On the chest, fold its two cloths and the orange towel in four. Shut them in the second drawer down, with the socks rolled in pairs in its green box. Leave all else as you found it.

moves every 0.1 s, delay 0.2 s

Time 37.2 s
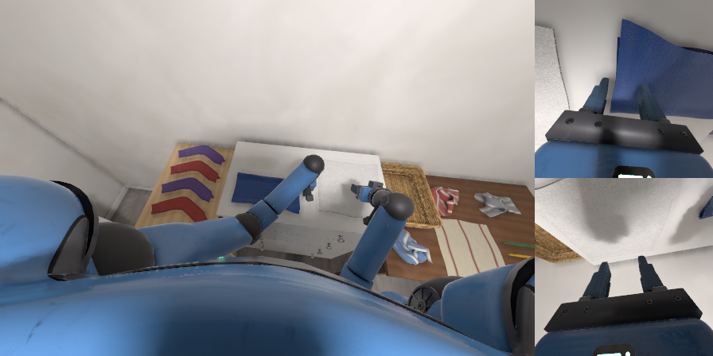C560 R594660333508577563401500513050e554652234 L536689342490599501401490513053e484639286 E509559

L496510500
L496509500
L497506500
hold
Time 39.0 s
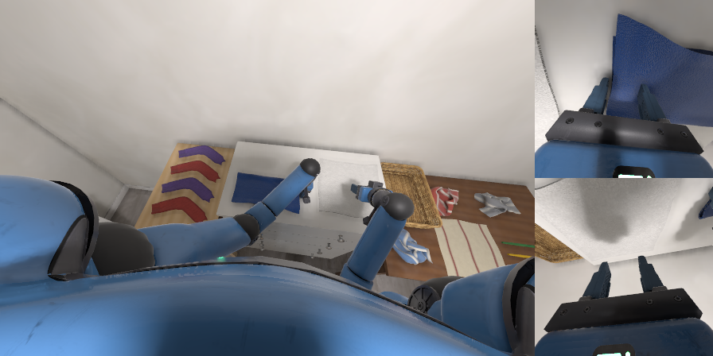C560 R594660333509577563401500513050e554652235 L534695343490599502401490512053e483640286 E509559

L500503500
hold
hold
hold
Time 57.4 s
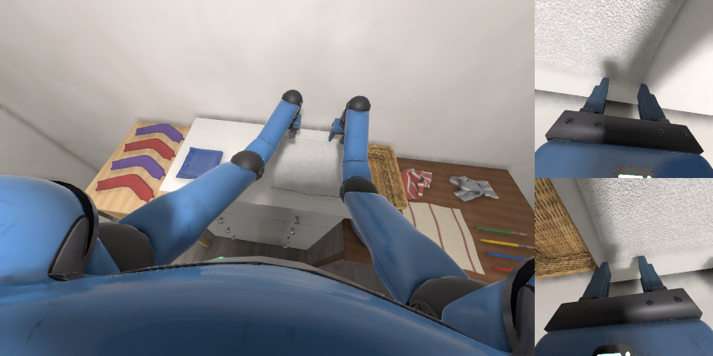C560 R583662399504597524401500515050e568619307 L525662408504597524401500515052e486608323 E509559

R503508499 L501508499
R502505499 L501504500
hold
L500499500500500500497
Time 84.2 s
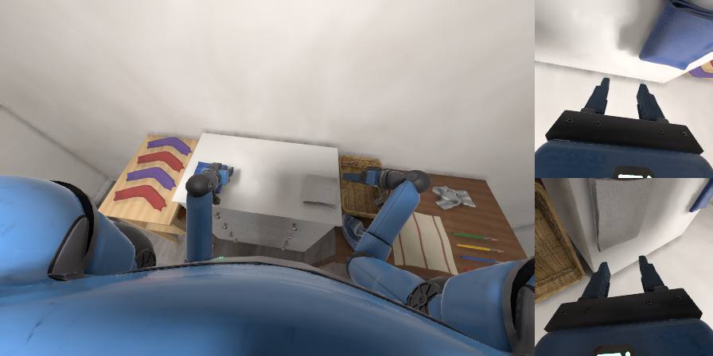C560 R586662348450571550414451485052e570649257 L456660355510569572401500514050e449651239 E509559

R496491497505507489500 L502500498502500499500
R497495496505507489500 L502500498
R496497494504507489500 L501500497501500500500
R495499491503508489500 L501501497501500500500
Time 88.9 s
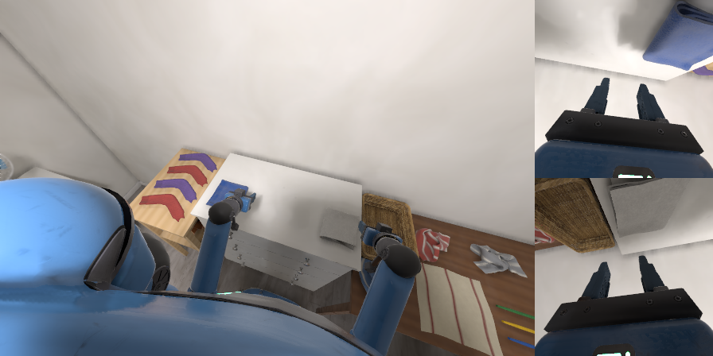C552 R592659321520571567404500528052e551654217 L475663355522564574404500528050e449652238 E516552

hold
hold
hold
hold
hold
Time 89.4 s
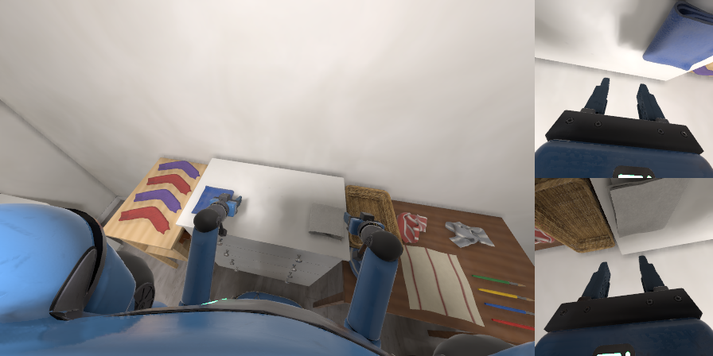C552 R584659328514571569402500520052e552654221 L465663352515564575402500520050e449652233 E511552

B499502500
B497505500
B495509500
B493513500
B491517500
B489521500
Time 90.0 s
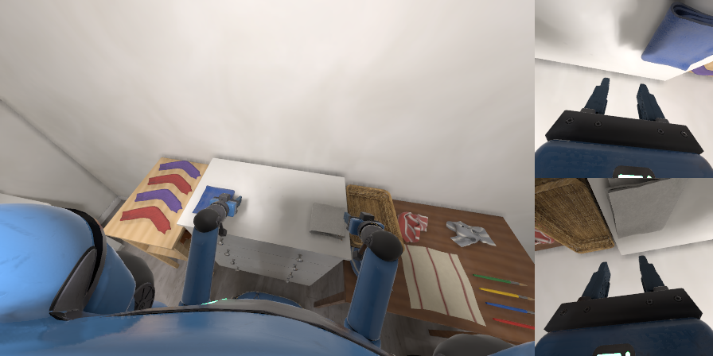C552 R584659328514571569402500520052e551654221 L464663352515564575402500520050e448652233 E511552

B487524499
B486526499
B484529500
B482532500
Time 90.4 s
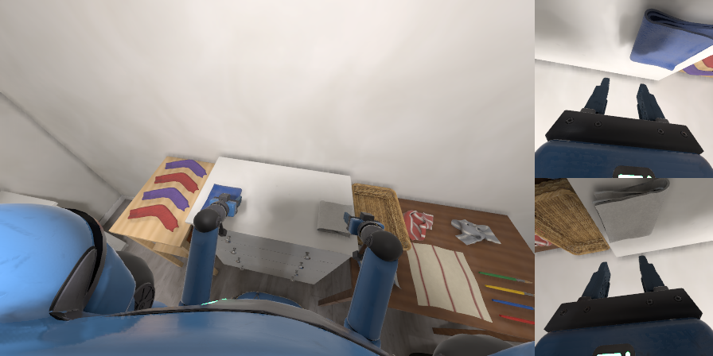C552 R584659328514571569402500520052e552654221 L464663352515564575402500520050e449652233 E511552

B481535500
B480538500
B479540499
B478541499
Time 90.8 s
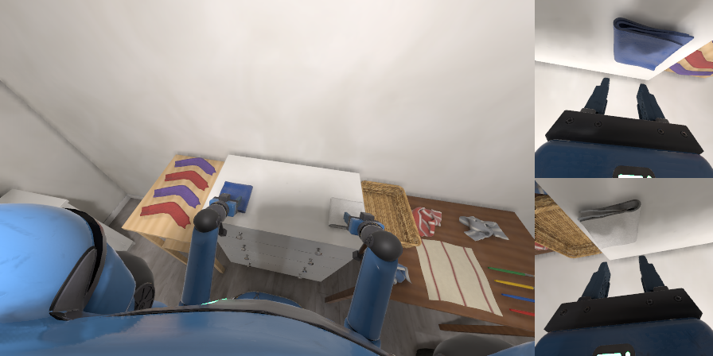C552 R584659328514571569402500520052e551654221 L464663352515564575402500520050e448652233 E511552

B477542500
B476543500
B476544499
B476545499
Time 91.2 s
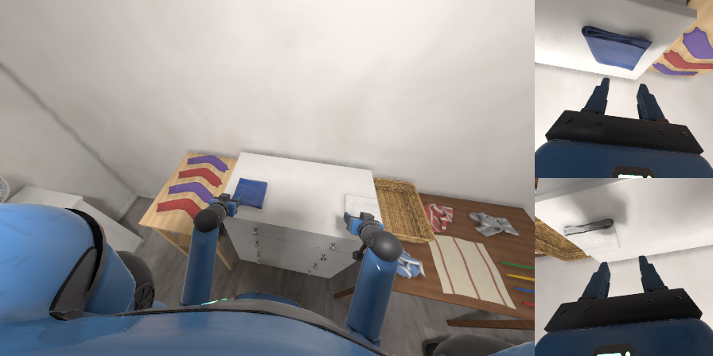C552 R584659328514571569402500520052e552654221 L465663352515564575402500520050e449652233 E511552

B476545499
B476545500
B476544500
B476543499
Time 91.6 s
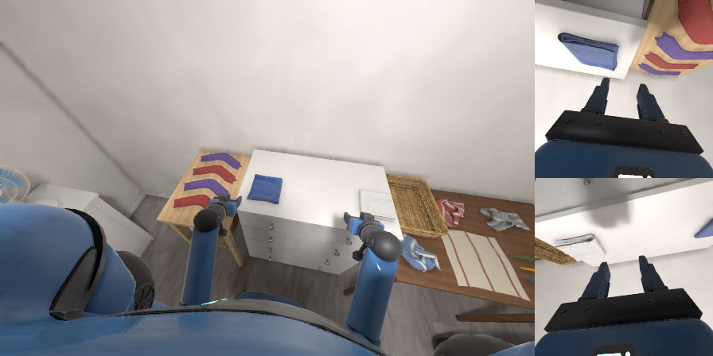C552 R584659328514571569402500520052e552654221 L464663352515564575402500520050e449652233 E511552

B477542499
B478541500
B479539500
L500500500 B480537499
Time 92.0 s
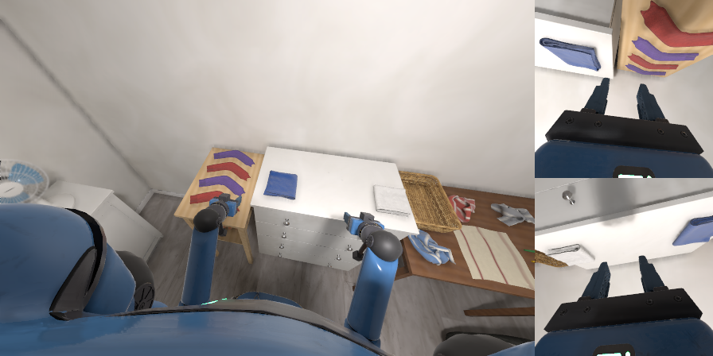C552 R584659328514571569402500520052e552654221 L465663352515564575402500520050e449652233 E511552

B482534499
B483532500
B484529500
B486526500
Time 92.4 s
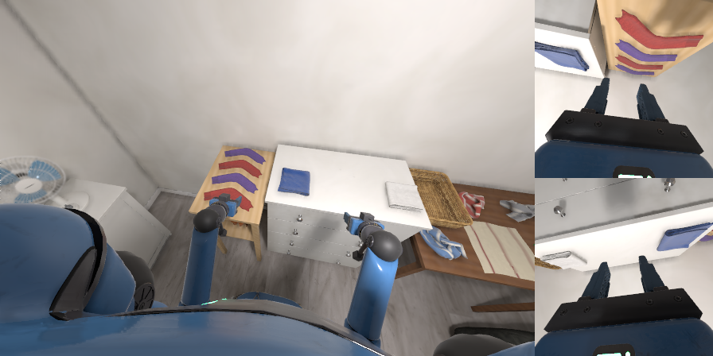C552 R584659328514571569402500520052e553654221 L465663352516564575402500520050e449652233 E511552

B488523500
B489520500
B491516500
B493512500
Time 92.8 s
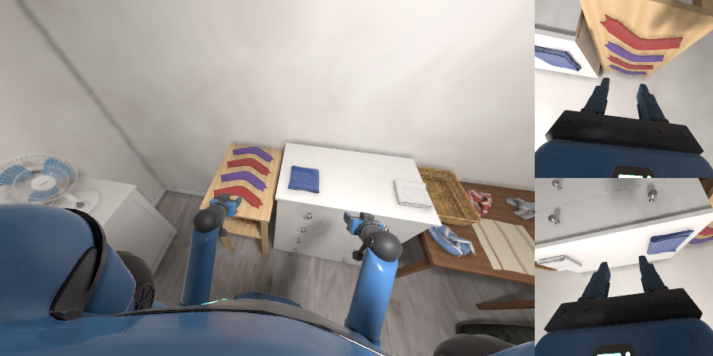C552 R584659328514571569402500520052e553654221 L465663352516564575402500520050e449652233 E511552

B495509499
hold
hold
hold
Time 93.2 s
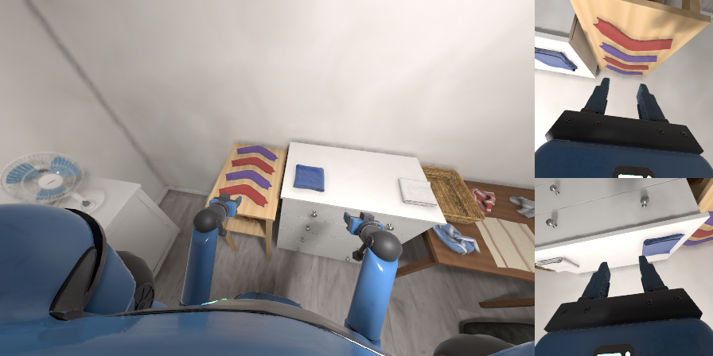C552 R584659328514571569402500520052e553654221 L465663352516564575402500520050e449652233 E511552

hold
hold
hold
hold
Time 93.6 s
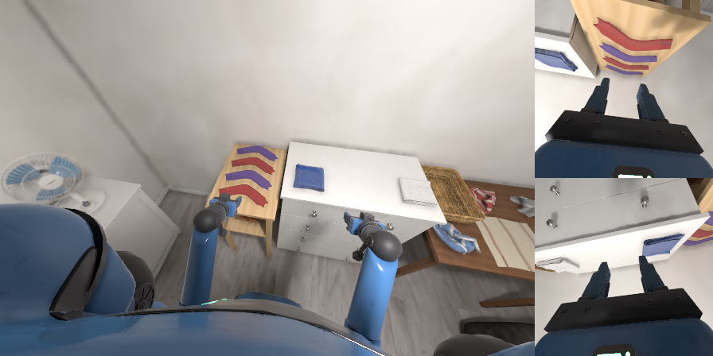C552 R584659328514571569402500520052e552654221 L464663352515564575402500520050e448652233 E511552

R500501500 L500501500
R501504500e500504500 L500504500e500504500
R501507500e500508500 L501507500e500508500
R500510500e500511500 L501510500e500511500
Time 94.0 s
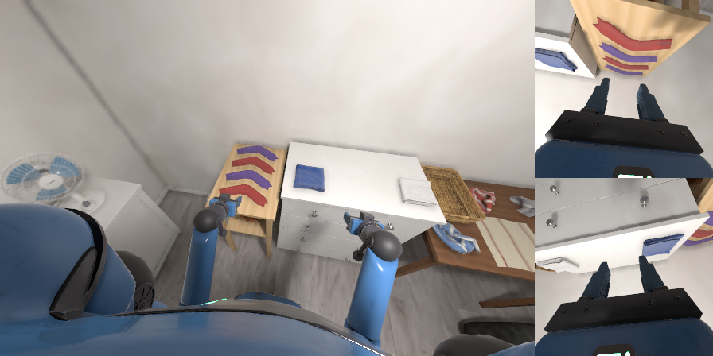C552 R584659328514571569402500520052e552654221 L465664352515564575402500520050e449652233 E511552

R499513500e500514500 L500513500e500514500
R499516500e500517500 L499516500e500517500
R500519500e500519500 L499519500e500519500
R500522500e500520499 L500521500e500520499
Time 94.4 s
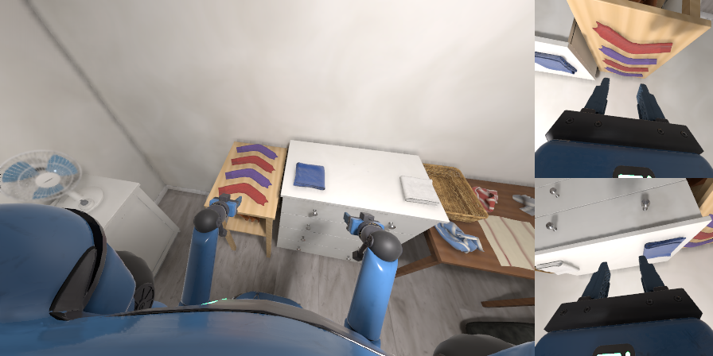C552 R584659328514571569402500520052e552655221 L465664352515564575402500520050e449653233 E511552

R500524500e499520498 L500524500e500520498
R500524500e499520498 L500524500e500520498
R500522499e499520499 L500523499e500520499
R500519499e500520500 L500520499e500520500
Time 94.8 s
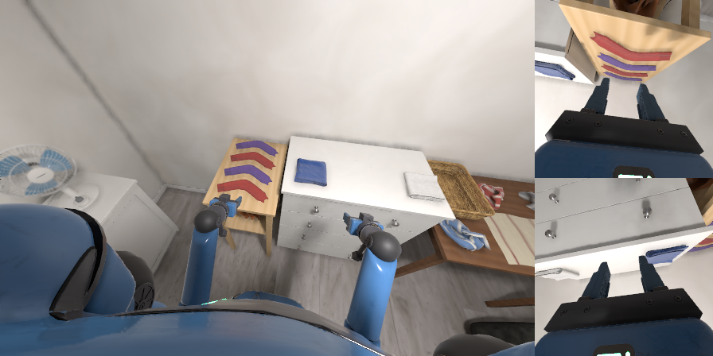C552 R584660328514571569402500520052e552654220 L464665352515564575402500520050e449652233 E511552

R500518500e500520501 L500519500e500520500
R500519500e500520500 L500519500e500520501
R500521500e500520500 L500520500e500520500
R500521500e500520500 L500520500e500520500
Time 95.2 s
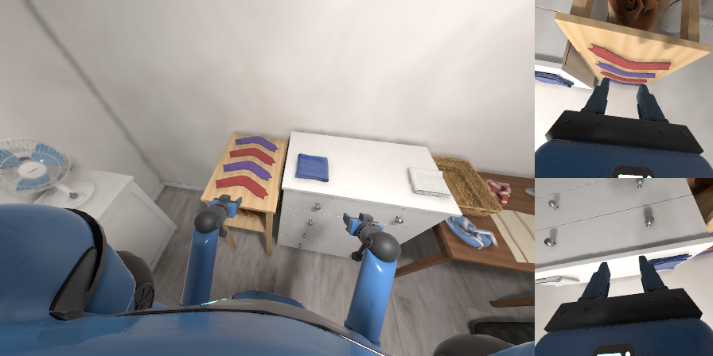C552 R584661328514571569402500520052e552654220 L464665352515564575402500520050e449652232 E511552

R500519500e500520500 L500519500e500520500
R500518500e500520501 L500518500e500520501
R500519500e500520500 L500520500e500520500
R500519500e500520500 L500520500e500520500
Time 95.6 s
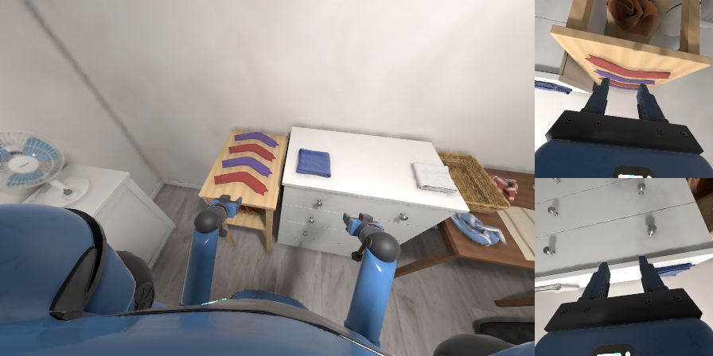C552 R584661328514571569402500520052e552655220 L464665352515564575402500520050e449653232 E511552

R500519500e500520500 L500519500e500520500
R500520500e500520500 L500520500e500520500
R500521500e500520500 L500520500e500520500
R500520500e500520500 L500519500e500520500
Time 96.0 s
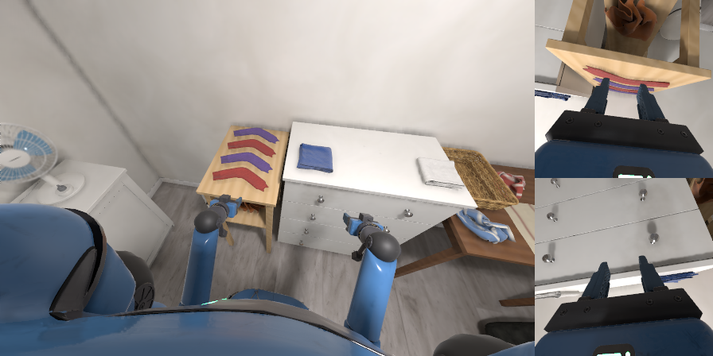C552 R584661328514571569402500520052e552654220 L464665352515564575402500520050e449652232 E511552

R500519500e500520500 L500519500e500520500
R500518500e500520500 L500519500e500520500
R500518499e500520500 L500519500e500520500
R500520499e500520499 L500520500e500520500
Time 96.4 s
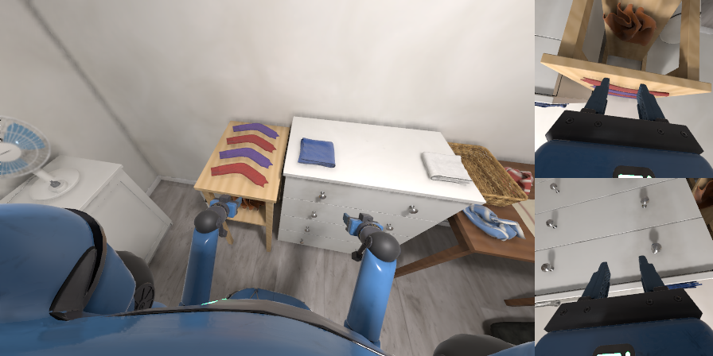C552 R584661328514571569402500520052e552654220 L464665352515564575402500520050e449652232 E511552

R500521500e500520500 L500520500e500520500
R500520500e500520501 L500519499e500520500
R500520500e500520500 L500520500e500520500
R500519500e500520500 L500520500e500520500
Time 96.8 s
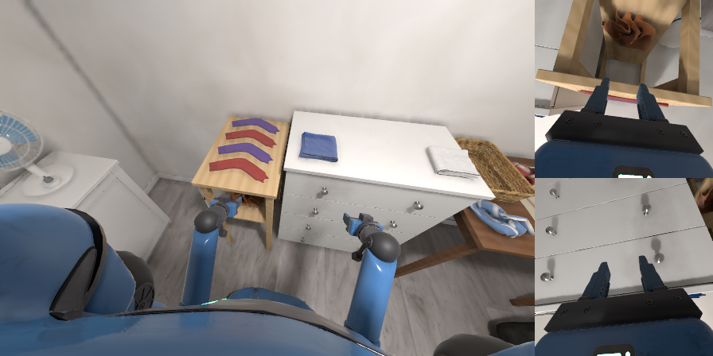C552 R584661328514571569402500520052e552654220 L464665352515564575402500520050e449652233 E511552

R500520500e500520500 L500520500e500520500
R500520500e500520500 L500520500e500520500
R500519500e500520500 L500519500e500520500
R500519500e500520500 L500519500e500520500
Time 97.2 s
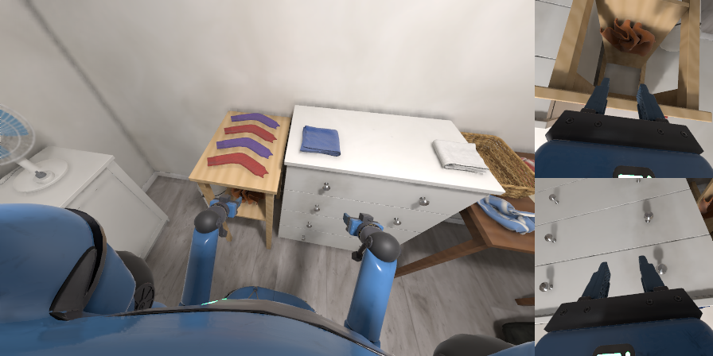C552 R584661328514571569402500520052e552655220 L464665352515564575402500520050e449653232 E511552

R500519500e500520500 L500519500e500520500
R500520500e500520500 L500520500e500520500
R500519500e500520500 L500519500e500520500
R500519500e500520500 L500519500e500520500
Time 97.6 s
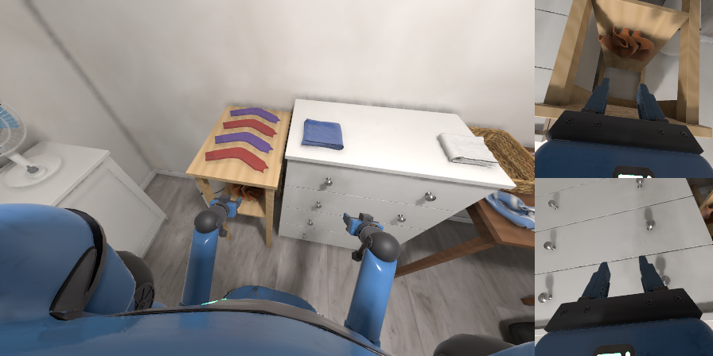C552 R584661328514571569402500520052e552655220 L464665352515564575402500520050e449653233 E511552

R500520500e500520500 L500520500e500520500
R500520500e500520500 L500520500e500520500
R500520500e500520500 L500520499e500520500
R500520500e500520500 L500520499e500520500
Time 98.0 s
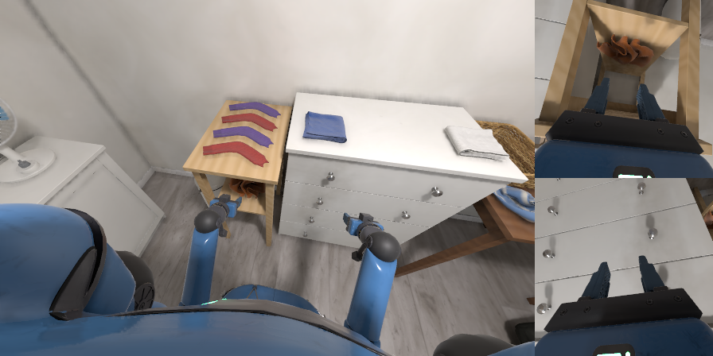C552 R584661328514571569402500520052e552655220 L464665352515564575402500520050e449653233 E511552

R500518500e500520501 L500518500e500520501
R500515500e501520502 L500515500e500520502
R500512500e501518503 L500512500e500519502
R500509500e500513501 L500509500e500513501
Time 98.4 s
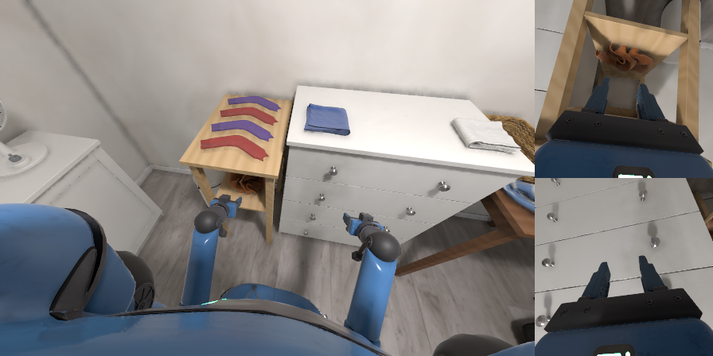C552 R584660328514571569402500520052e552654220 L465665352515564575402500520050e449652233 E511552

R500506500e500506500 L500506500e500507501
hold
hold
hold
